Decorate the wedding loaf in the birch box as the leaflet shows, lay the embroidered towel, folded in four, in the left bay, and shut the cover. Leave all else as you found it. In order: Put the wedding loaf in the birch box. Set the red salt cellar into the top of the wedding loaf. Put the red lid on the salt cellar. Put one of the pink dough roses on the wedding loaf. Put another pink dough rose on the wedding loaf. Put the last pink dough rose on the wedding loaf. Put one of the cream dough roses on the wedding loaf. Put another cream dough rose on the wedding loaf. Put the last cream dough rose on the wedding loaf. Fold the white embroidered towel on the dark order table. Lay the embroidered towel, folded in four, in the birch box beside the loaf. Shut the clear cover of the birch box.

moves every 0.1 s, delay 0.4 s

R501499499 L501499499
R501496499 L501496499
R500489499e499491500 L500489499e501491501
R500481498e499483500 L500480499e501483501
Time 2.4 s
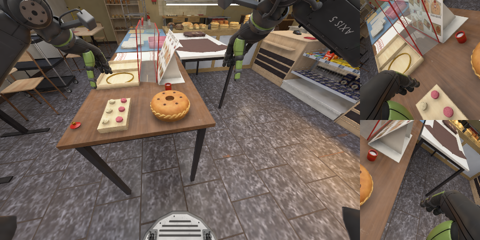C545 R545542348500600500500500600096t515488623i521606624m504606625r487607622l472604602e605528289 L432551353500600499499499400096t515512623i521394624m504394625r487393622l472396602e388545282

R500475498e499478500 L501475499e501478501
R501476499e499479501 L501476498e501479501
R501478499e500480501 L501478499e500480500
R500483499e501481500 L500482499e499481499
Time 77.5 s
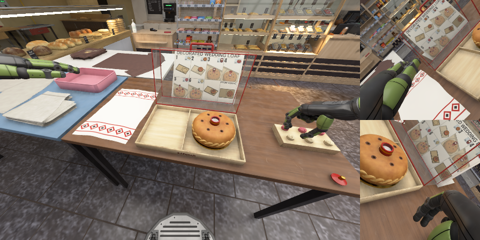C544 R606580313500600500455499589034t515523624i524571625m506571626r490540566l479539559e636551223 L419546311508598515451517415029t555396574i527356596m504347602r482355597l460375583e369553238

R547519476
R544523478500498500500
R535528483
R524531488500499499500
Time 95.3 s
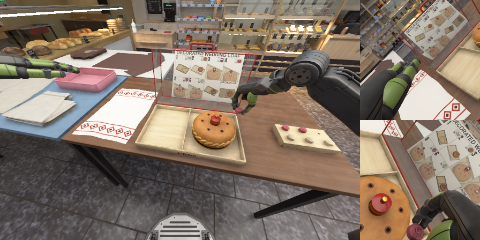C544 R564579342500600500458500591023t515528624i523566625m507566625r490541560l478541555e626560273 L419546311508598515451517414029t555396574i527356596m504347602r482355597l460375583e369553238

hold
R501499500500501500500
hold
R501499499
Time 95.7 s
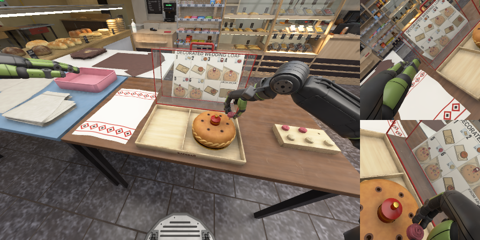C544 R557585342500600500459500591023t515528624i523566625m507566625r490541560l478541555e624563275 L419546311508598515451517415029t555396574i527356596m504347602r482355597l460375583e369553238

R500501498
R500503496
R500504496
R500504496
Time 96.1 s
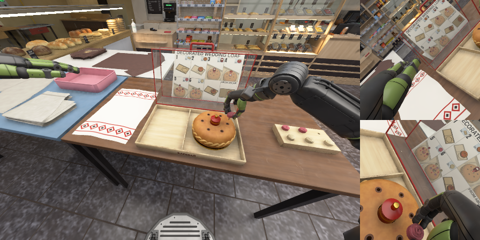C544 R557586343500600500459500591023t515528624i523566625m507566625r490541560l478541555e624563275 L419546311508598515451517414029t555396574i527356596m504347602r482355597l460375583e369553238

R500504496
R500504497t499504499m499497499
R500504497
R500505498
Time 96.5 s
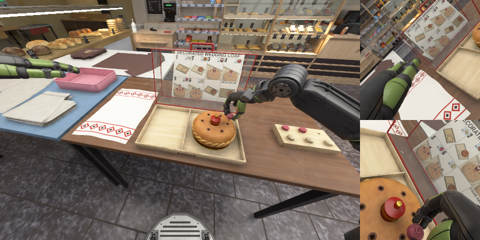C544 R557587342500600500459500591023t515528624i523566625m507566625r490541560l478541555e624563275 L419546311508598515451517414029t555396574i527356596m504347602r482355597l460375583e369553238

R500505499
R501505499
R501505499
R501505499
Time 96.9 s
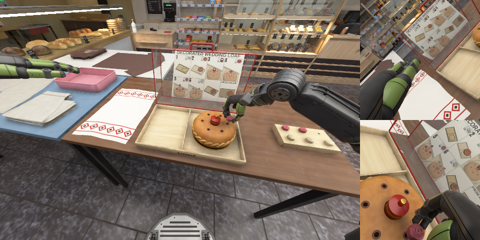C544 R557589340500600500459500591023t514528624i523565625m506565625r490541560l478541555e625564274 L419546311508598515451517414029t555396574i527356596m504347602r482355597l460375583e369553238

R500505499
R500505499
R500505499
R501505499
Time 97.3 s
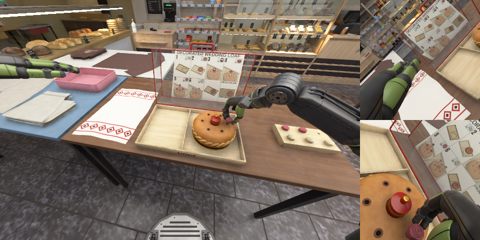C544 R557592340500600500459500591023t514528624i523565625m506565625r490541560l478541555e625565273 L419546311508598515451517414029t555396574i527356596m504347602r482355597l460375583e369553238

R501504499
hold
hold
Rt501504499i500498499m500498499
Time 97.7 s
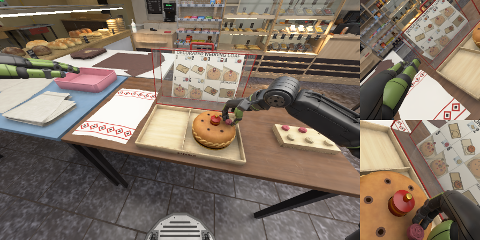C544 R557594340500600500459500591023t514528624i523565625m506565625r490541560l478541555e625566273 L419546311508598515451517414029t555396574i527356596m504347602r482355597l460375583e369553238

Rt500502500i500499500m500499500
Rt500499500i500501500m500501500
Rt500497500i500503500m500503500
Rt500495500i500505500m500505500
R500500500
Ri500503500m500503500r500500502l500500501
Rt501499500l501499503
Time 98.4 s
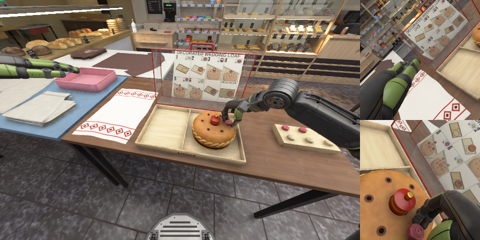C544 R557595340500600500459500591024t514527624i524566625m506566625r490541560l478541555e625566272 L419546311508598515451517414029t555396574i527356596m504347602r482355597l460375583e369553238

R501498499r500500503l501498503
R501489499l501499503
R502477499r500500502l500500502
R508467501r500500502
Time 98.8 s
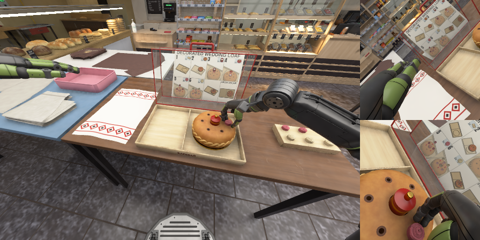C544 R557595340500600500459500591033t514523624i524571625m506571625r490541561l478541555e625566272 L419546311508598515451517414029t555396574i527356596m504347602r482355597l460375583e369553238

R518462502t500496500i500504500m500504500l500500501
R535470504t500495500i500505500m500505500r500500502
R551482506500499499500r500499501e513491478
R561491507500497500500e515492472
